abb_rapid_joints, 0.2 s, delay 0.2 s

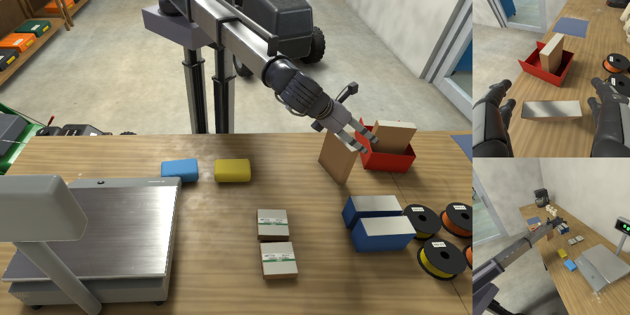R joints -69 225 245 51 -87 2, 221 967 171, -70 33 -63, 42 91 0, 126, tips 19 -71 146, 18 72 147, -18 71 147, -18 -71 147. Torso joints 877. Camera 895 1151 670, -53 -47 -71, -68 73 1
MoveAbsJ [-68.8,224.9,245.5,50.6,-86.9,2.3], vmax, fine, tool0;
g_MoveTo 126.1;
Set_thumb [18.6,-71.1,146.4];
Set_index [18.4,71.7,146.9];
Set_middle [-18.4,71.0,146.9];
Set_ring [-18.4,-70.9,146.9];
Set_torso [876.5];

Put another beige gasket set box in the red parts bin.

MoveAbsJ [-71.6,226.5,246.8,35.8,-85.7,5.5], vmax, fine, tool0;
g_MoveTo 125.6;
Set_index [18.4,71.6,146.9];
Set_middle [-18.4,70.9,147.0];
Set_ring [-18.4,-70.6,147.1];
